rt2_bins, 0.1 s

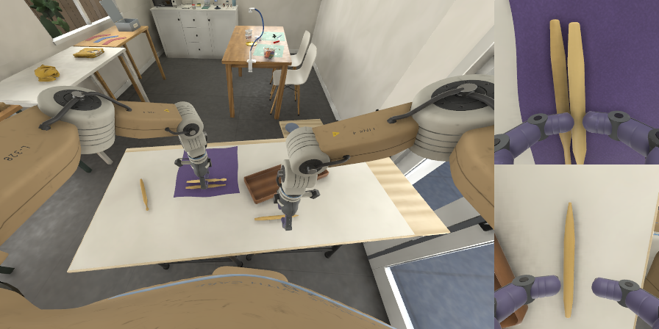R 325 -86 52, 0 0 -100, -98 -17 0, 26, tips 0 -22 130, 0 21 130. L 451 205 18, 0 0 -100, 99 17 0, 7, tips 0 13 130, 0 -10 130. Base. Camera 94 8 599, 62 6 -78, 9 -100 0

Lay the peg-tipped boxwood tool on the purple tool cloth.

0 128 128 128 128 128 128 201 128 128 128 128 128 128 128 128 127 128 128 128 255 128 128 128 128 128 128 128 128 128
